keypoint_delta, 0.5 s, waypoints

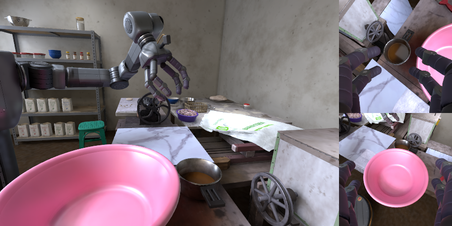R -322 -15 282, 64 58 50, 64 -4 -77, 151, tips 22 -87 176, 22 87 176, -22 87 176, -22 -87 176. L 17 73 574, 50 82 -28, -69 19 -70, 66, tips 22 47 176, 22 -39 175, -22 -39 175, -22 39 175. Camera 1136, 1 26 97, 100 -3 0

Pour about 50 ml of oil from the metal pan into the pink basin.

R500500500500500500500500500 L576579426459513505492510485t500499500i500492501m500492501r500508501
